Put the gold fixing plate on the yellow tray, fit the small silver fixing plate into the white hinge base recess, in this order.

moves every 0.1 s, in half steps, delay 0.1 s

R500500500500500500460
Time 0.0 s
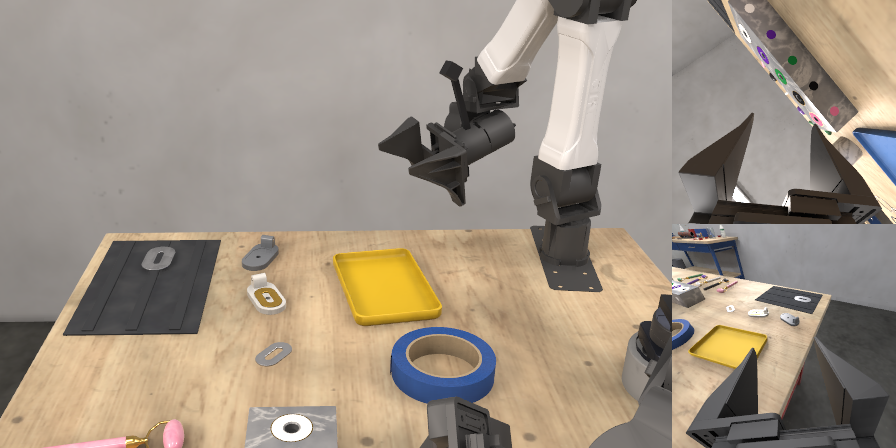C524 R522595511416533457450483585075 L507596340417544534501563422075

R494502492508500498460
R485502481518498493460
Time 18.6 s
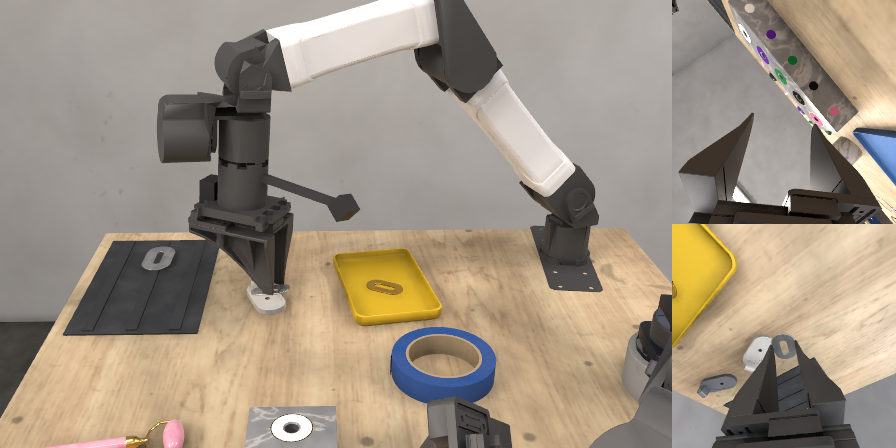C524 R479611445487599494457489410027 L507596340417544534501563422075

R493496526500546498500
R491498526500546498500
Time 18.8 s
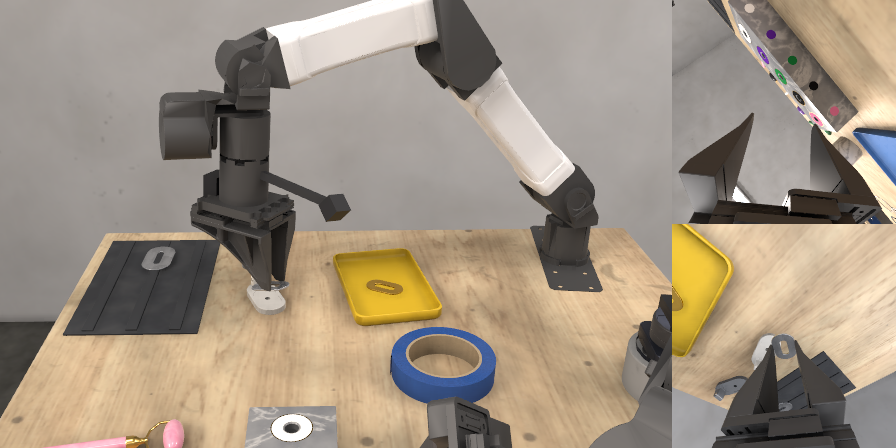C524 R478611447488599495444490418027 L507596340417544534501563422075

R491502524500546498500
R493508524500548498500
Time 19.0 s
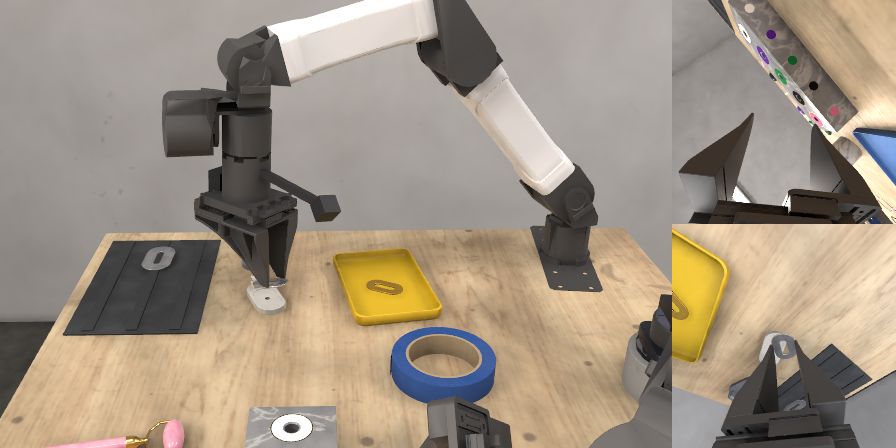C524 R478611449489599497434490426027 L507596340417544534501563422075

R495510522502548498500
R495512520502548500500
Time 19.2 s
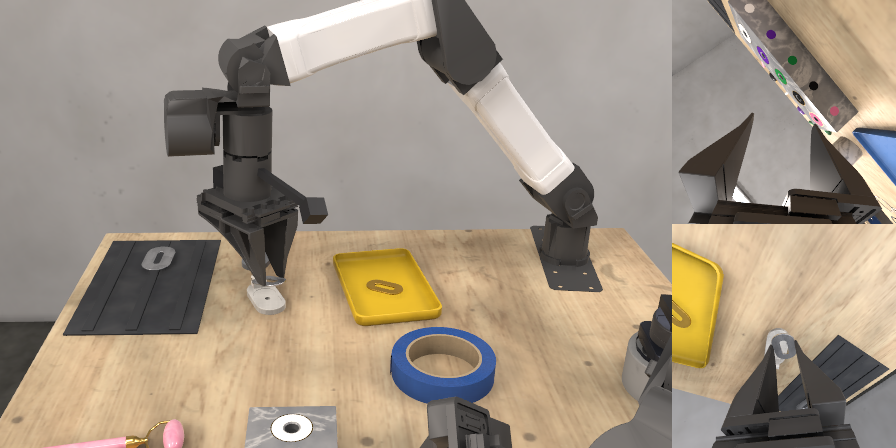C524 R477611451490599499424491435027 L507596340417544534501563422075

R493514516502546500500
R492516512500544500500
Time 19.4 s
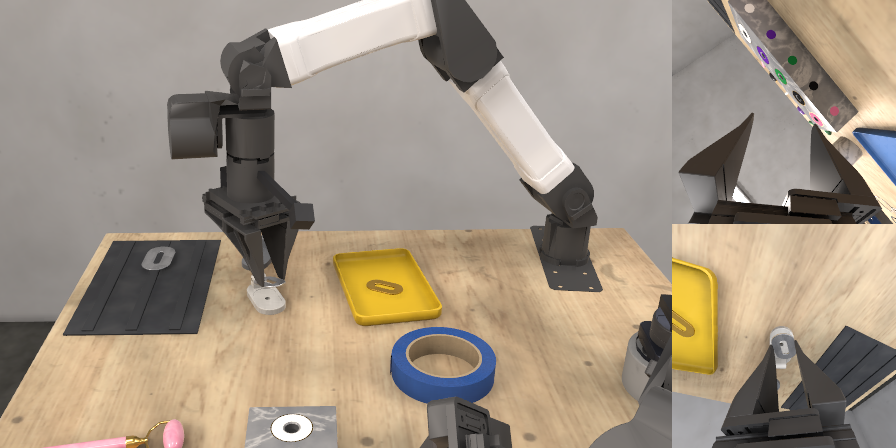C524 R477613453490600501416492447027 L507596340417544534501563422075

R494520512500530500500
R494522512500516500500
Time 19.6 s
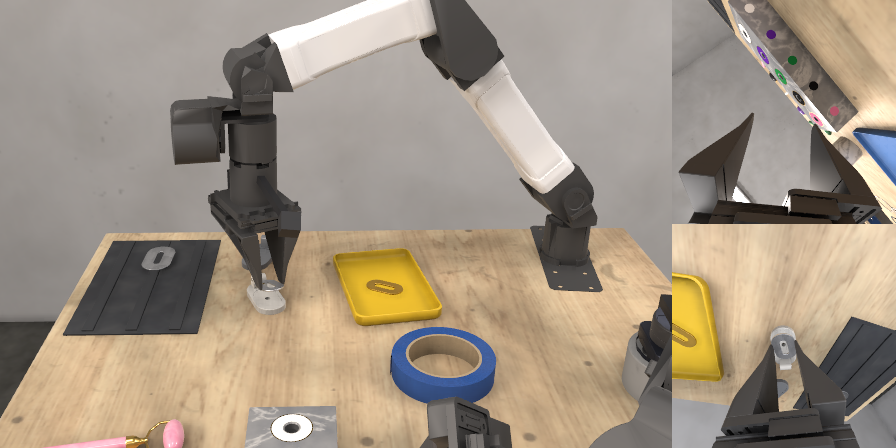C524 R477615454492600503409493458027 L507596340417544534501563422075

R496516510
R496508506
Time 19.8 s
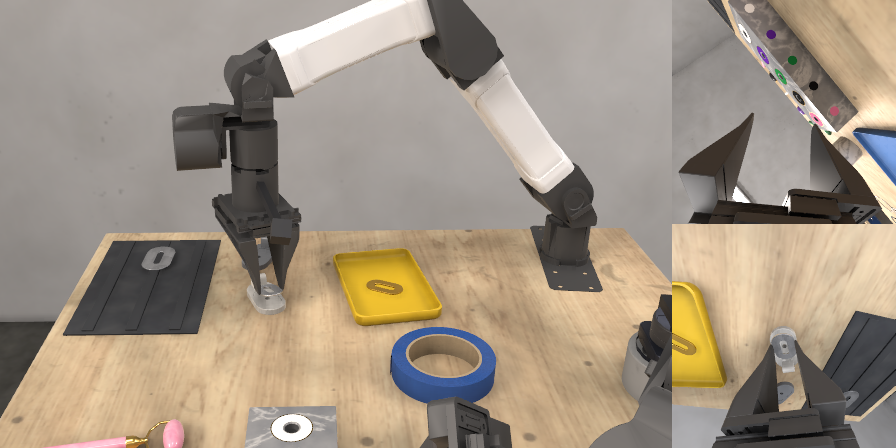C524 R476617455492600503407494464027 L507596340417544534501563422075

R498506504
hold
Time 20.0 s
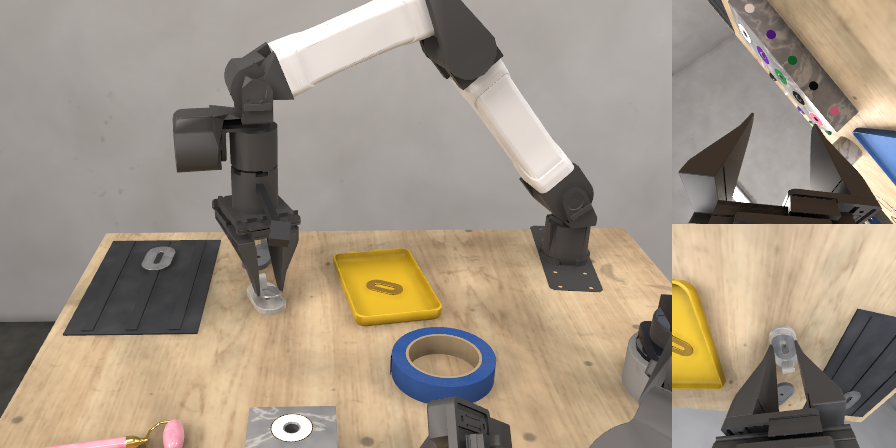C524 R476618455492600503407493464027 L507596340417544534501563422075

hold
hold
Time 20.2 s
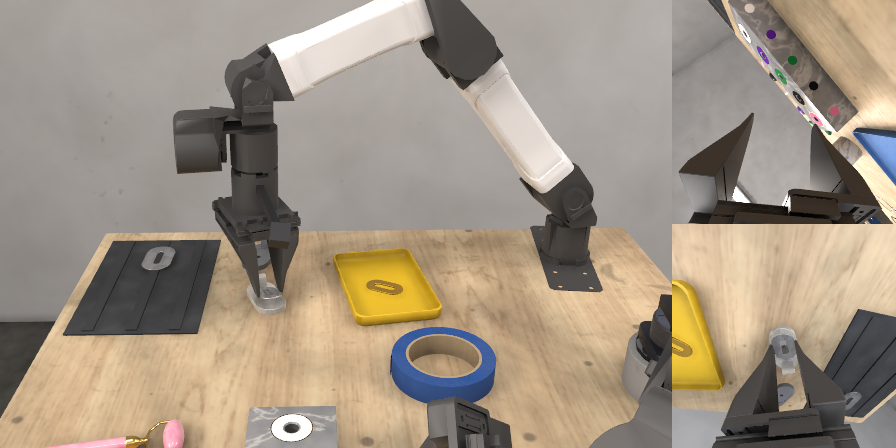C524 R476618455492600503407493464027 L507596340417544534501563422075

R500508506502502498509
R502512510504502498500
R500512510
R500512508
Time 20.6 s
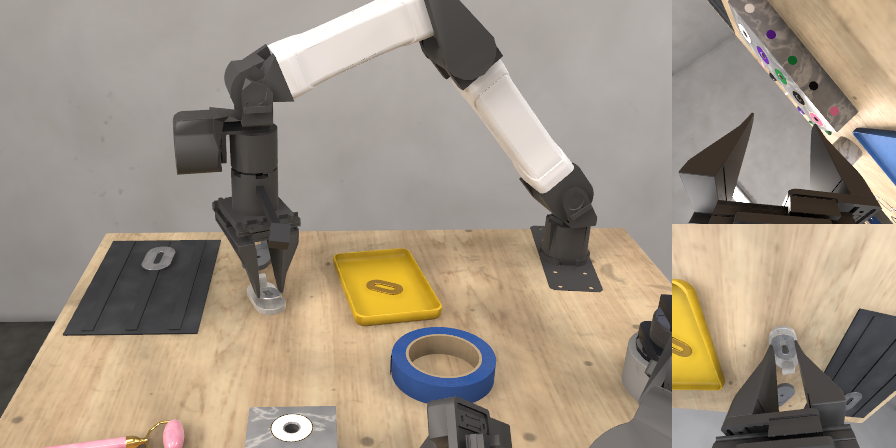C524 R476619456492600504407494464028 L507596340417544534501563422075

R500510508
R498510510
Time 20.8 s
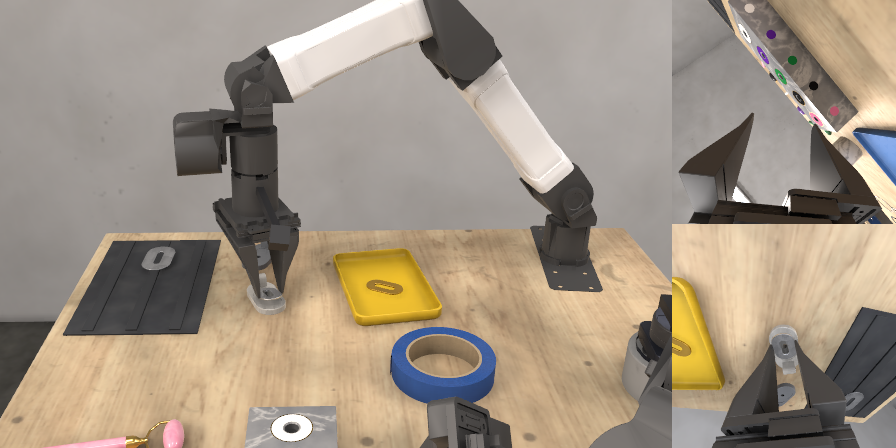C524 R476619456492600504407494464028 L507596340417544534501563422075

R494508512502500500500
R492506512
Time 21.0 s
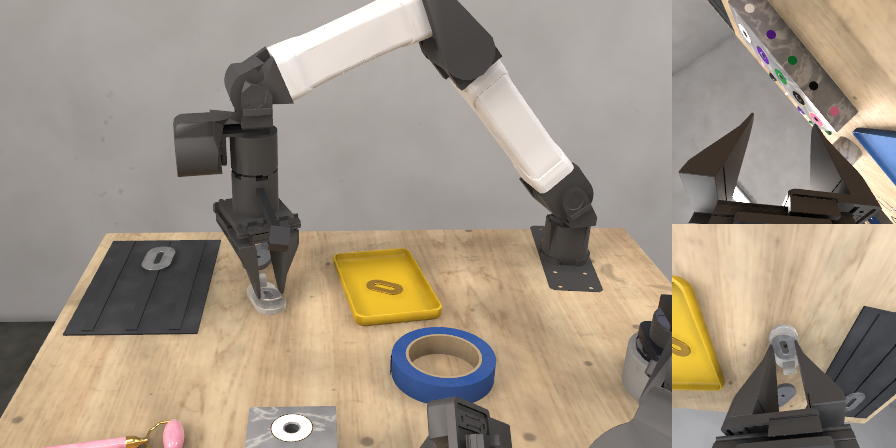C524 R476620457492600504407494465028 L507596340417544534501563422075

R494508510
R496510508
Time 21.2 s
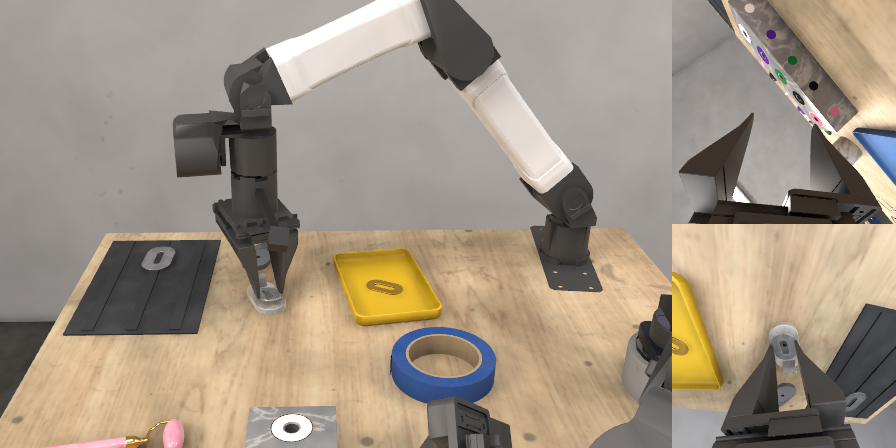C524 R476620458493600504407495464028 L507596340417544534501563422075

R496512508
R500514508
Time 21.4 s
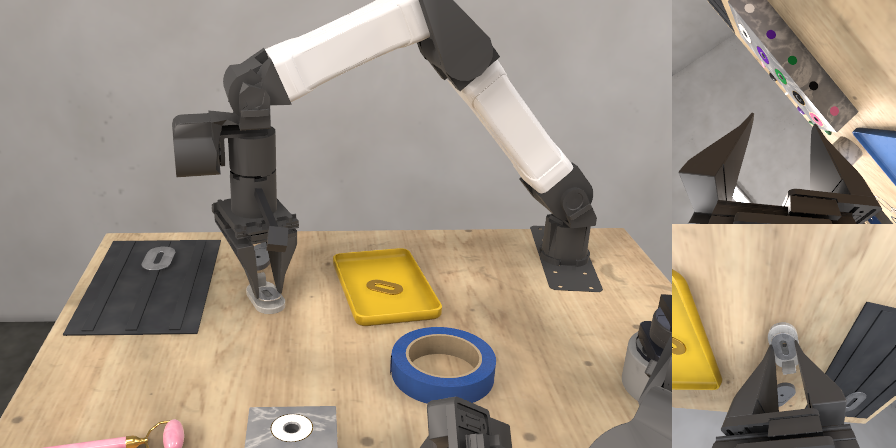C524 R475620458492600504407494464028 L507596340417544534501563422075

R500512506
hold
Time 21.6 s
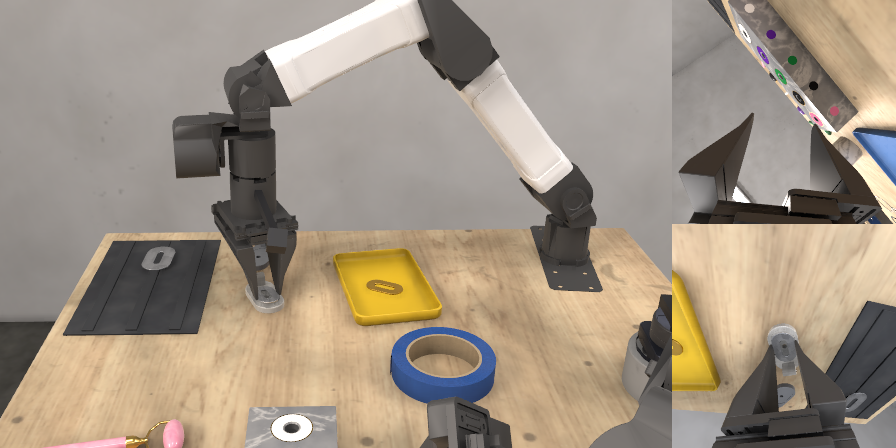C524 R475621458492600504407494465028 L507596340417544534501563422075

hold
R500506504502500498510
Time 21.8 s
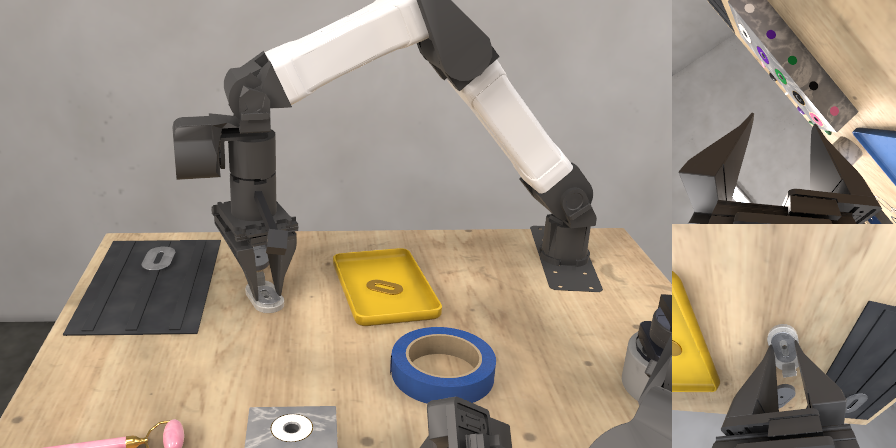C524 R475621458492600504407494465028 L507596340417544534501563422075

R500506504502500498507
hold
